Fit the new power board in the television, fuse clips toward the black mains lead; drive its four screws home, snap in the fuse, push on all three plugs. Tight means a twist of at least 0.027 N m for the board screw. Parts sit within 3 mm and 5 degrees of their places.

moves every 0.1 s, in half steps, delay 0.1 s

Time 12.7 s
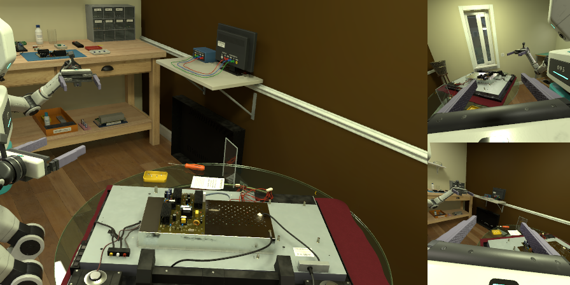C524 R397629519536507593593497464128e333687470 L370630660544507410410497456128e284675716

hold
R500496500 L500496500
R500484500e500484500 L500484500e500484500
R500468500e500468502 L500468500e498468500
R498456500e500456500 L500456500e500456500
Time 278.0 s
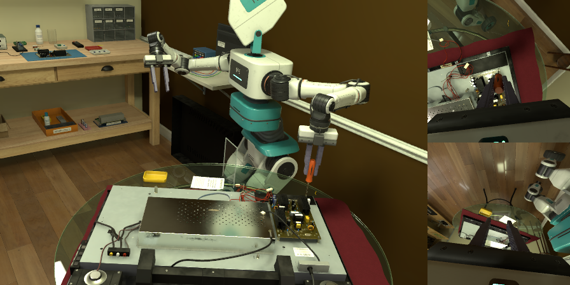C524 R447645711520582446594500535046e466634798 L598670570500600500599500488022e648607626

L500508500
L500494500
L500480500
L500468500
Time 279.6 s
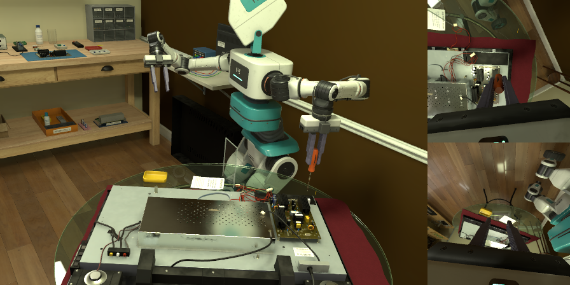C524 R447645710520582446594500535046e466634798 L598657567500600500593500536022e646602624

L500500459500400500500
L500500459498400500500
L500500459498400500500e481490477
L500498457498400500500e481492477
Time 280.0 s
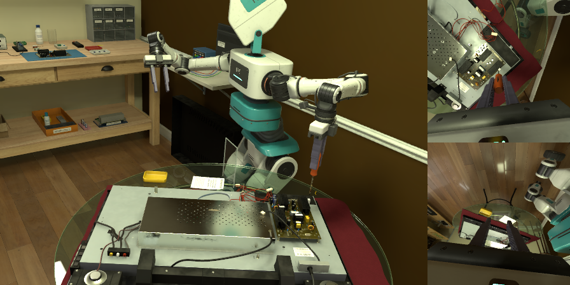C524 R447645710520582446594500535046e466634798 L598657558500600501542499591022e641598618

L500500457498400500500e479490476
L500500459498400500500e479492476
L500500459498400500500
L500500459498400500500
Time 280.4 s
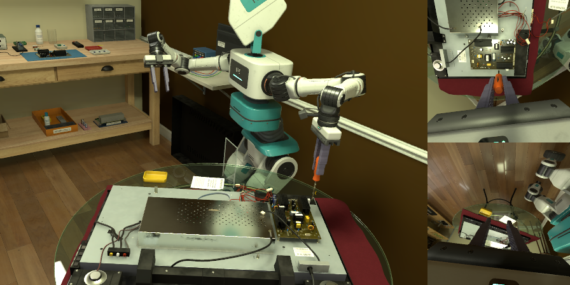C524 R447645710520582446594500535046e466634798 L598657548500600500467500594022e636596613

L500500459498402500500
L500500457498402500500
L500500457498400500500
L500500459498400500500e472502472
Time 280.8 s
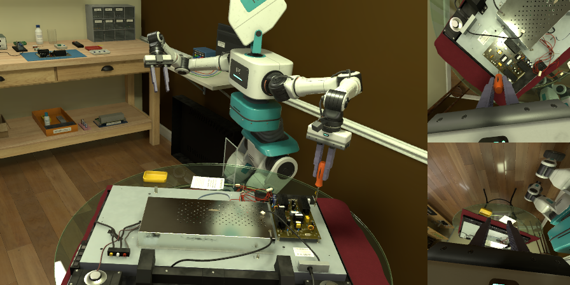C524 R447645710520582446594500535046e466634798 L598657539500600500411500545022e630594607

L500500459498400500500e472506472
L500500457498400500500e468506471
L500500457498400500500
L500500459498400500500
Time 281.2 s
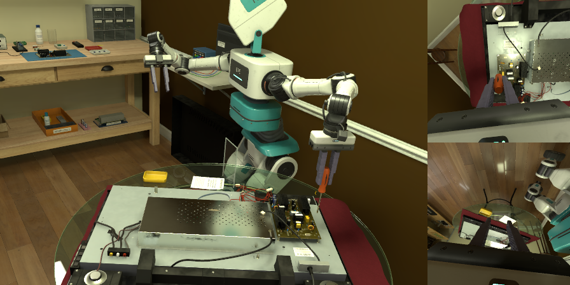C524 R447645710520582446594500535046e466634798 L598657530500600500405500470022e622595600

L500498459498402500500
L500500459498402500500
L502502459500400500500
L501504463500400500500
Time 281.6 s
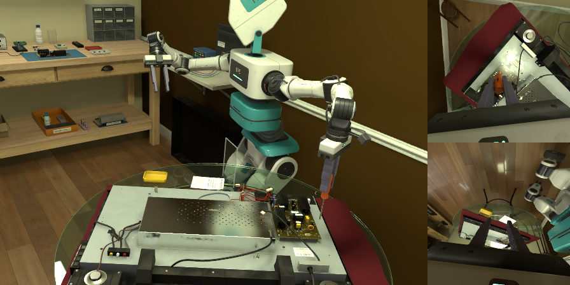C524 R447645710520582446594500535046e466634798 L599657521500600500452500412022e612598594

L500514473498400500500
L500520482499400498500
L500520490498400500500e492514490
L499524498500400500500e503516497
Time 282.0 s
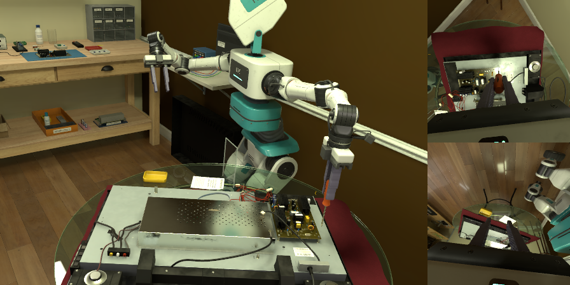C524 R447645710520582446594500535046e466634798 L599661516500600500526500404022e607602591

L500520500500402500500
L500516500500408500500
L500510500500442500500
L500508502
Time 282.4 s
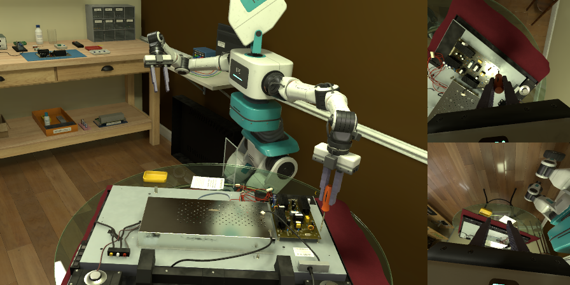C524 R447645710520582446594500535046e466634798 L599665516500600500578500437022e608603590

L500504502500498500500
L500500500
hold
hold
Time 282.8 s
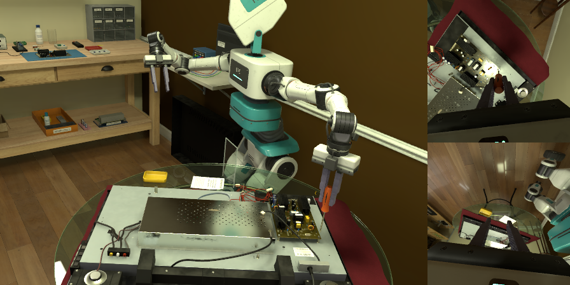C524 R447645710520582446594500535046e466634798 L599665516500600500578500438022e608603591

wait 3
L500480500
L494460500
L469460500
L440470500
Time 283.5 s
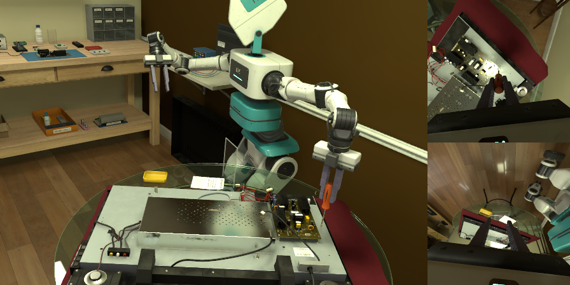C524 R447645710520582446594500535046e466634798 L597660516500600500578500438022e606601590

L420484499500506500500
L408494498500514502500
L404500497500516502500
L408504498500518502500
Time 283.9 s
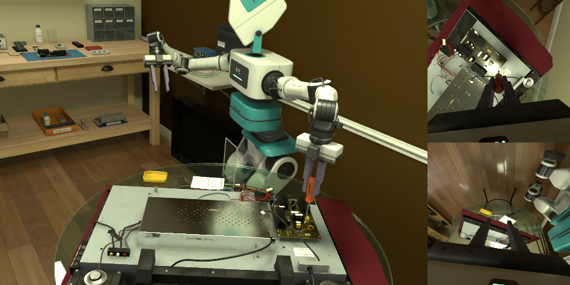C524 R447645710520582446594500535046e466634798 L579657516501600500574499433022e596597588

L430520499500518502500
L457536500500516502500
L480538497500510502500
L494530499
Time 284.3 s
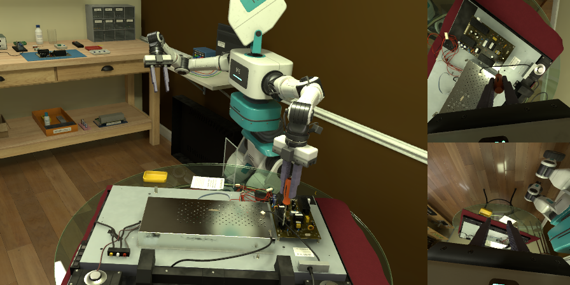C524 R447645710520582446594500535046e466634798 L566662516500600500565500424022e590598587

L500516500
hold
hold
hold
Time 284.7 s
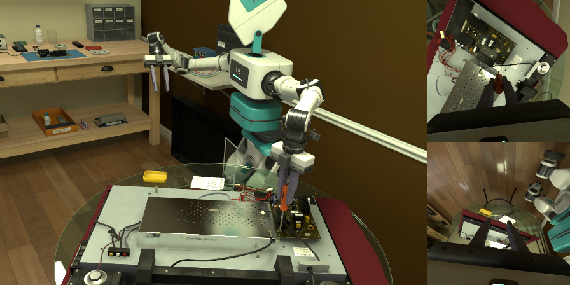C524 R447645710520582446594500535046e466634798 L566666516500600500565500424022e591599587

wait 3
L500506500
L500514502
L500514502
L500508500
L500508500
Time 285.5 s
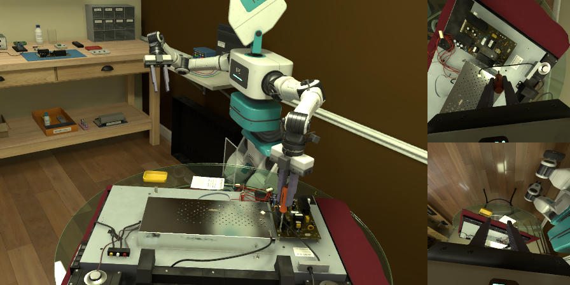C524 R447645710520582446594500535046e466634798 L565668516500600500565500424022e592600587

L500508500
L500510500
L500512500500508500500
L500514500500546500500
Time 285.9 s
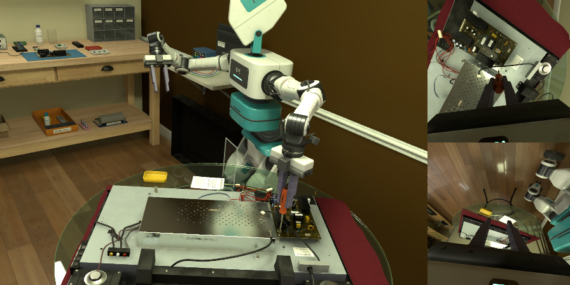C524 R447645710520582446594500535046e466634798 L565669516500600499564499423022e592600587

L500514500502586500500
L500514500502606500500
L502514500502610500500
L501514502502610500500
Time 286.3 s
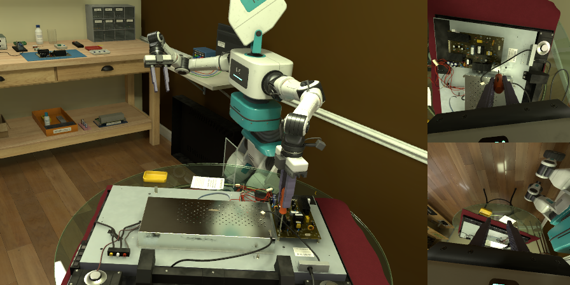C524 R447645711520582446594500535046e466634798 L565669516501600499505499400022e592600587

L501514502502610500500e511516499
L502514500502610500500e509516498
L502514500502610500500e507512498
L504514501502610500500e508510500
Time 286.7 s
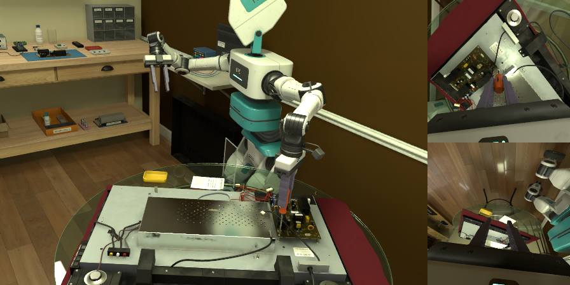C524 R447645711520582446594500535046e466634798 L565669516501600499430500429022e593602586

L504514501502610500500e506510500
L504514501502610500500e506510500
L504514501502610499500e502510499
L504514501502610499500
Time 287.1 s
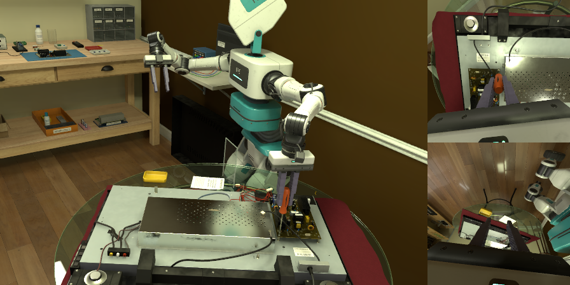C524 R447645711520582446594500535046e466634798 L565669517500600499400500504022e594603586

L504514501502610499500
L504514501502610500500
L504514499502610499500
L504514499502608499500
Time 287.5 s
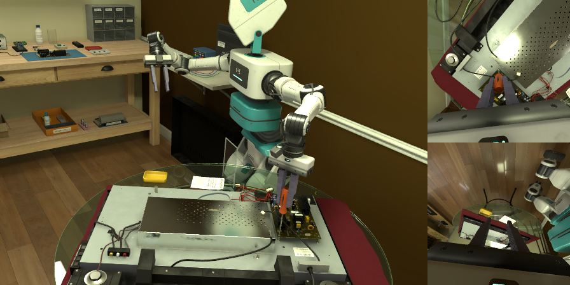C524 R447645711520582446594500535046e466634798 L566669517500600499436501577022e594603586

L504514499502608499500
L504514499502610500500
L504514499500610500500
L502514499500610498500
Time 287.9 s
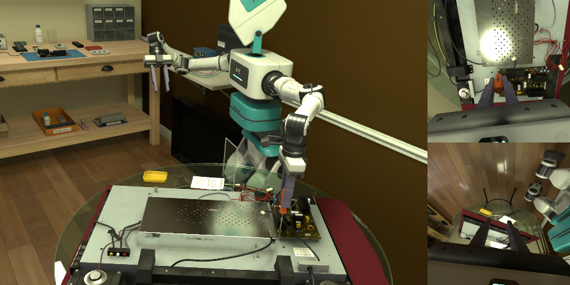C524 R447645711520582446594500535046e466634798 L566669516499600500513500599022e594604586

L502514499500610498500
L502514499502610499500
L502514499502610499500
L502514499500610500500e507512498
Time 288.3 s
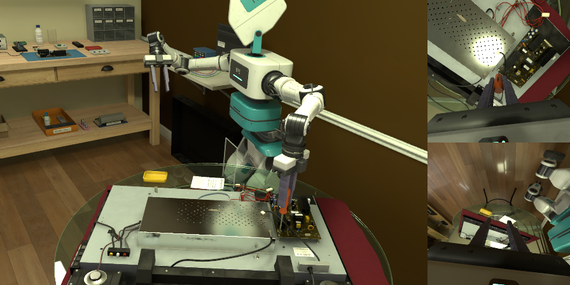C524 R447645711520582446594500535046e466634798 L566669516500600500582500557022e593603586

L502514499500602500500e509514498
L500514498500564500500e501506496
Le502504499
L502514499500504500500
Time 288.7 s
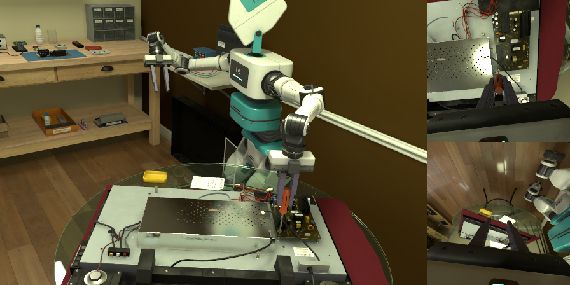C524 R447645711520582446594500535046e466634798 L565669516500600499600500501022e593604586

hold
hold
L502504499
L502496499502492500500
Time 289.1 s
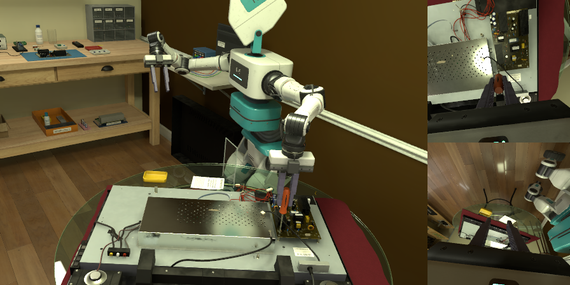C524 R447645711520582446594500535046e466634798 L565669516500600499600500501022e594604586

L502494499502454500500
L500494500500414500500
L500498500498396500500
L500500500500392500500e500504498
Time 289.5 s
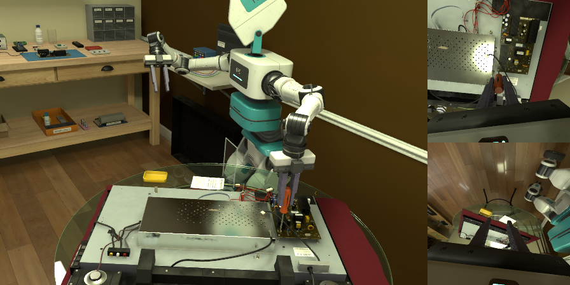C524 R447645710520582446594500535046e466634798 L566668516500600500590500544022e593603586

L502500500500392500500
L502500500500392500500
L500500502500392500500
L500500502500390500500
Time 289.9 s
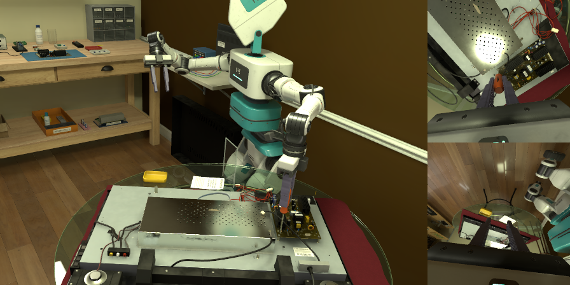C524 R447645710520582446594500535046e466634798 L566668516500600500528500596022e593603586

L500500500500390500500
L498498500498392500500
L500500502498392500500
L500500502500392500500
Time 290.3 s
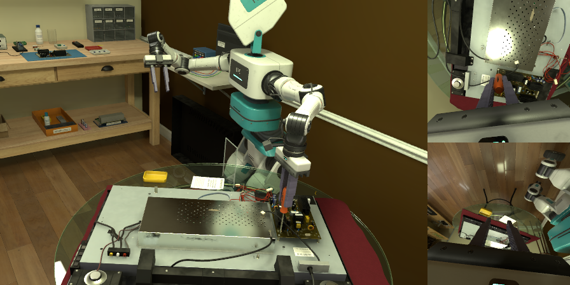C524 R447645710520582446594500535046e466634798 L566668517500600500448500585022e594603586

L500500500500392500500e498502500
L498498500500392500500
L498500500500390500500
L500500500498390500500
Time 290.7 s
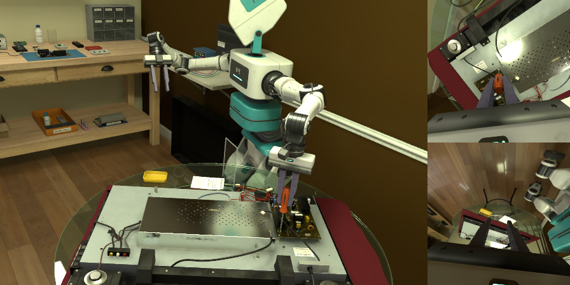C524 R447645710520582446594500535046e466634798 L566668517500600500402500519022e593602586

L500500500498392500500
L498500500500392500500
L498500500500392500500
L500500500500392500500e500502500
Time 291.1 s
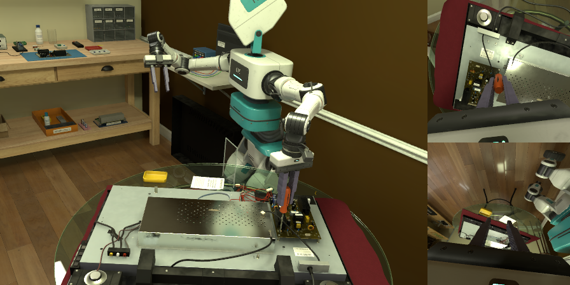C524 R447645710520582446594500535046e466634798 L566668517500600500420500440022e593601587

L500498500500392500500
L500500500500390500500
L498500500500390500500
L500500498500392500500
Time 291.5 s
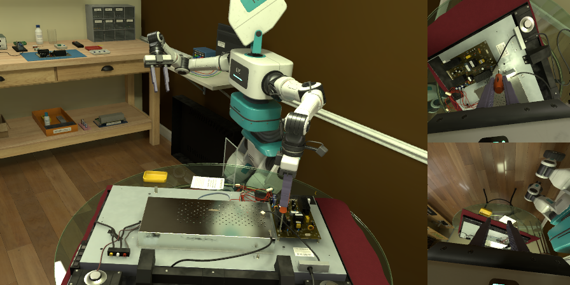C524 R447645710520582446594500535046e466634798 L565668516500600500491500400022e592601587

L500500498500392500500
L500500500500400500500
L500506500500438500500
L500514500500486500500
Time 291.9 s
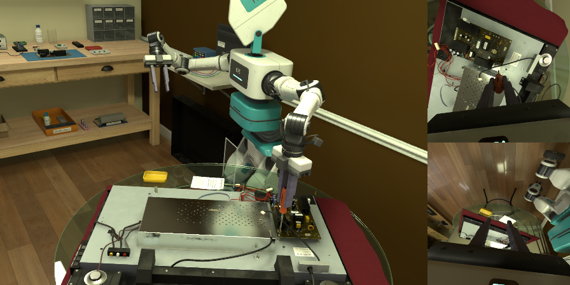C524 R447645710520582446594500535046e466634798 L565669516500600500561500421022e591600587

L500512500500542500500
L500512500500588500500e511514499
L502512500502606500500e511516499
L502512500502610500500
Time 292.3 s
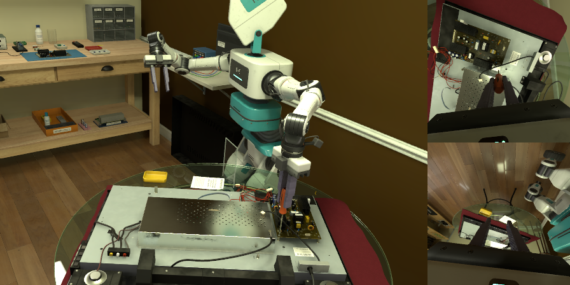C524 R447645710520582446594500535046e466634798 L565669516501600499526499403022e592601586

L501512502502612500500
L501512502502612500500
L501512502502610500500
L501512502502610500500
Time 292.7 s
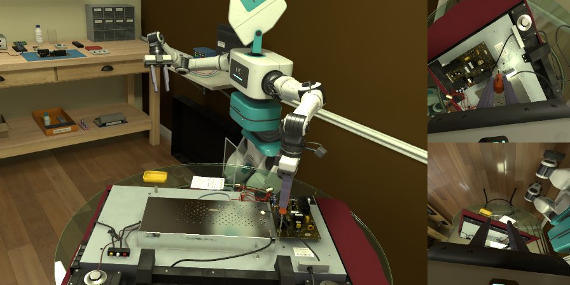C524 R447645710520582446594500535046e466634798 L565669516500600499446500416022e593602586

L502512500502612500500
L504512501502612500500
L504512501502610500500
L504512501502610500500
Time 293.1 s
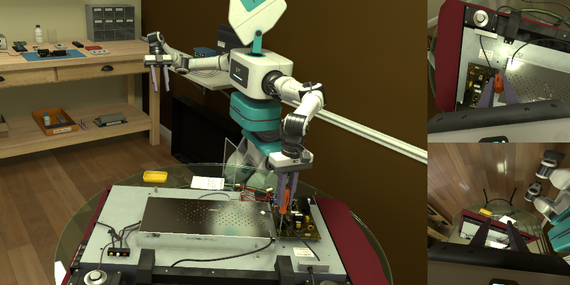C524 R447645711520582446594500535046e466634798 L565669517500600499401500483022e594602586

L504512501502612499500e502514499
L504512501502612499500
L504512501502610500500
L504512501502610500500
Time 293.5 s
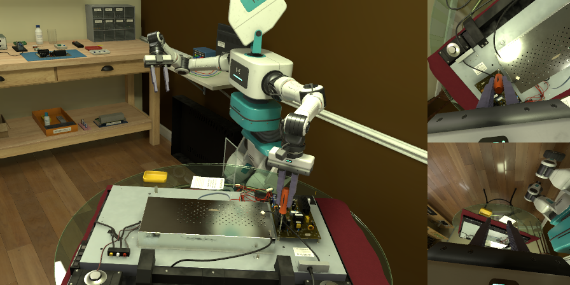C524 R447645711520582446594500535046e466634798 L565669517500600499421500561022e594604586

L504512499502612499500
L502512499502612499500
L504512499500610498500
L504512499500610500500
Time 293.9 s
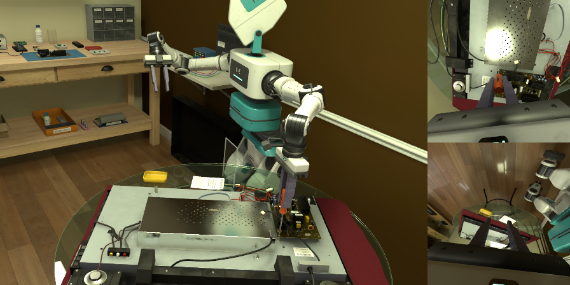C524 R447645711520582446594500535046e466634798 L566669516500600500492500600022e593604586

L502512499502610500500
L502512499500612498500
L502512499500612498500
L502512499500610500500
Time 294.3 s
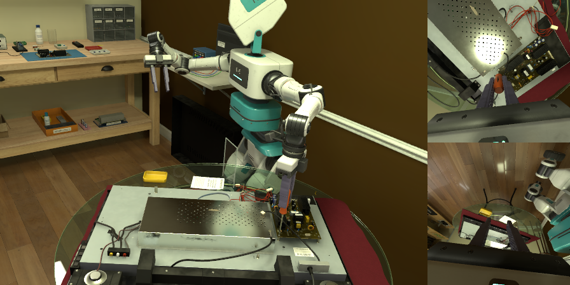C524 R447645711520582446594500535046e466634798 L566669516500600500569500573022e593604586

L500512498500610500500
L500512498500604498500e500512498
L500512498500566498500
hold
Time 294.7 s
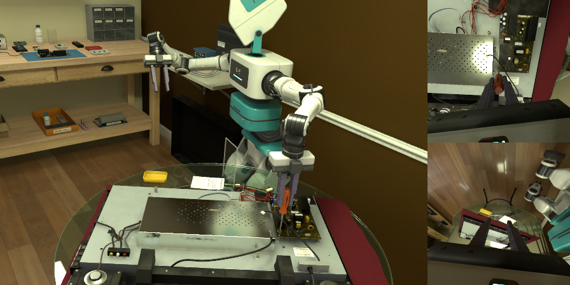C524 R447645711520582446594500535046e466634798 L565669516501600500600499505022e593605586

hold
hold
L502504499502502500500
L502498499502494500500
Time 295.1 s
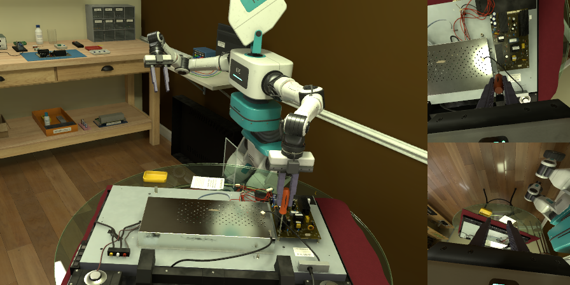C524 R447645711520582446594500535046e466634798 L565669516501600500600499501022e592604586

L502496500500456500500
L502496500498414500500
L502498500500396500500
L500500500500392500500
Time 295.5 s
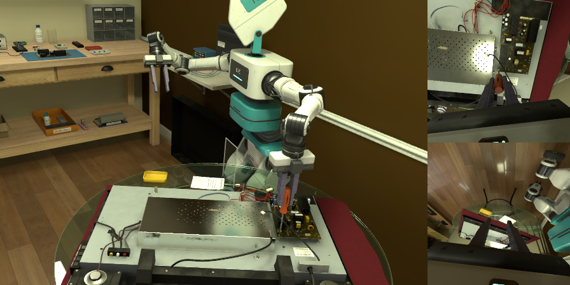C524 R447645710520582446594500535046e466634798 L566669516500600500590500544022e593604586

L500500500500390500500
L500500500498392501500
L500500500498392500500
L500500502500392500500e502504499
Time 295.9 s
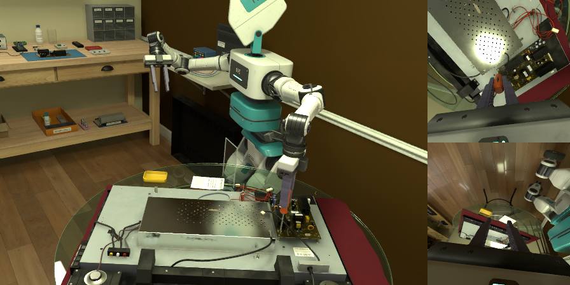C524 R447645710520582446594500535046e466634798 L566669516500600500528500596022e593603586

L500500502500390500500
L501500502500390500500
L500500500500392500500
L498500500500392500500
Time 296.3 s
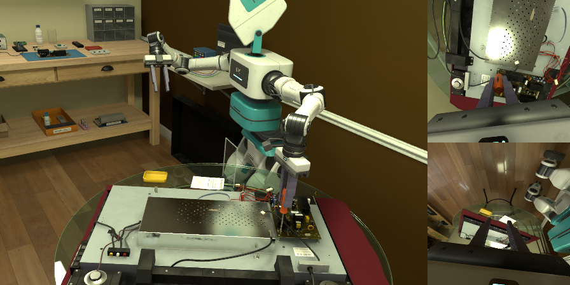C524 R447645710520582446594500535046e466634798 L566669517500600500448500585022e593603586

L500500500498392500500
L498498501498392500500
L500500502500392500500
L500500500500390500500
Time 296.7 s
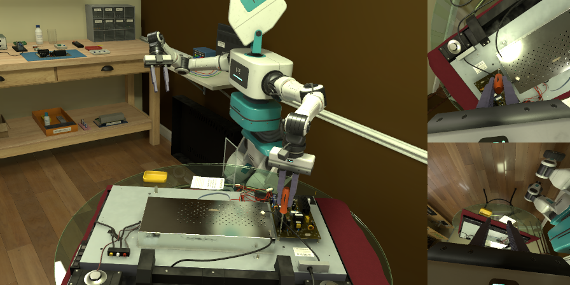C524 R447645710520582446594500535046e466634798 L566669517500600500402500519022e593602586

L498500500500390500500e500502502
L498498500500392500500
L500500500500392500500
L500500500500392500500
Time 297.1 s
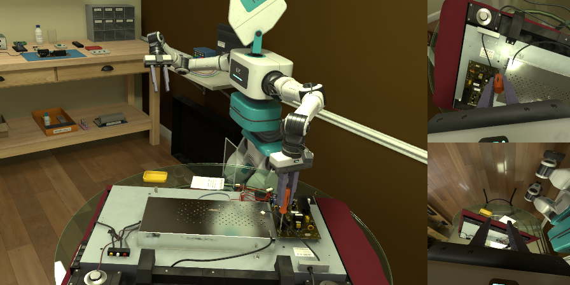C524 R447645710520582446594500535046e466634798 L565669517500600500420500440022e593602587

L500500500500392500500
L499500498500390500500
L499498498500390500500
L500498500500392498500e498500501
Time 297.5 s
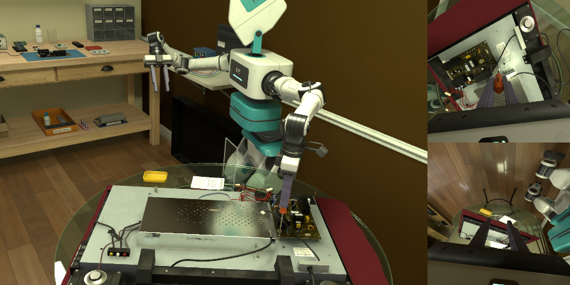C524 R447645710520582446594500535046e466634798 L565669516500600500491500400022e592600587

L502500500500392500500
L502504500500400500500
L500508500500438500500
L500512500500486500500
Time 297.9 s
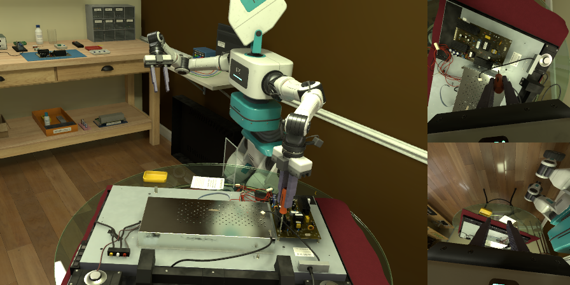C524 R447645710520582446594500535046e466634798 L566669516500600500561500421022e592600587

L500512500500542500500
L500512500502588500500
L500512500502608500500
L500512502502610500500
